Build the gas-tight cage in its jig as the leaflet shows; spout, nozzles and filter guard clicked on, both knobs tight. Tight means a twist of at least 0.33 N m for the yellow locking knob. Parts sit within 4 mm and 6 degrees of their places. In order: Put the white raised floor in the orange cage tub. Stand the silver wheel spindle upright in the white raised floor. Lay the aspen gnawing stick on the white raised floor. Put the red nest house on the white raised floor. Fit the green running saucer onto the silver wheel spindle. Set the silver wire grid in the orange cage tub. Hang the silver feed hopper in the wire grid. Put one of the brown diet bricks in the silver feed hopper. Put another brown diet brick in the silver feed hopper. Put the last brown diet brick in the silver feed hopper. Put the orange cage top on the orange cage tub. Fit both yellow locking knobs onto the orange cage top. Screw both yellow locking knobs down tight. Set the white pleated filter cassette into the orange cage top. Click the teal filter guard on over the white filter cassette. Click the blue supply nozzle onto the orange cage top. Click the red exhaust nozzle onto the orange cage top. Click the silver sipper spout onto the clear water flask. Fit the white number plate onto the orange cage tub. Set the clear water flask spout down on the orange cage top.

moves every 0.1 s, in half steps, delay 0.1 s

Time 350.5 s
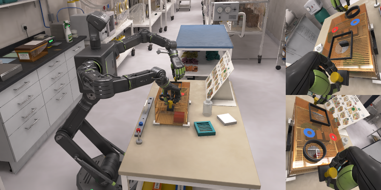C526 R527667569499600500581501559024t515527624i521566625m504567625r488561622l473564610e448614509 L546668656499600501470499595022t516471624i521434626m504434625r487439622l472437609e497614739

R499498503499580498500t501511497i499492498m500496499r500503500l500501500 L497498497498560501500t501468486i499520493m501509497
R501498502500582500500t503528489i499484495m500491497 L495498498498560501500t500465483i499523491m501509496
R500498500500582500500t506541478i499476491m501487495 L495496498500562500500t498463481i500525490e528508459
R501496497500582500500t509541478m501487495e554478537 L495496498502564499500t495464482
R501496497500584500500t511541478i498477491m500484494r500499500l500499500 L495496498502564499500t491468484m501507497
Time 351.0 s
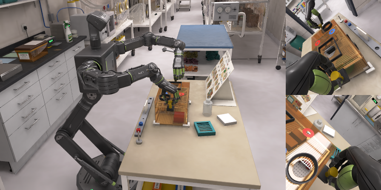C526 R527667569499600500599501489019t510532623i522563625m504568625r488561622l473563610e453611512 L547668657499600500523500597016t525466623i519433625m503438624r488440622l472437609e503618731

R502496495500584500500t514540478i497479491m500482493 L496496500500562500500t487472486i499525490m501505498
R501496493498586501500t518540478i497481492e564486555 L494496501500564500500t483475488i499521493m501503499
R498496490498584501500t523541478 L494494501502562499500t480479490i499520493
R495494489498558501500t527541478i498485494m499481493r500499500 L494494501504544498500t478482492i501523493m502502499
R491494491499526503500t529541477i498487494 Lt478484493i502521494
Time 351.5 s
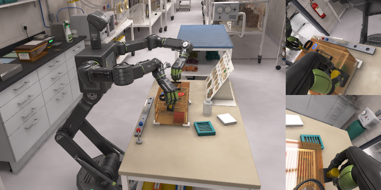C526 R529667570501600501562500421013t498534621i522556623m506569625r488561622l473562610e470607526 L547668656499600499574501567011t531462621i519431626m502440623r488440622l472437609e511620716

R490494491499510503500t531541476 Lt478485493i502519494m502500499
L493494503503504501500t478487494i501518495m502500500
Rm498480492 Lt478488495i500520494
Lt478487494i500521493
Rt523538481i498488494m499483493 Lt487489496i500518494
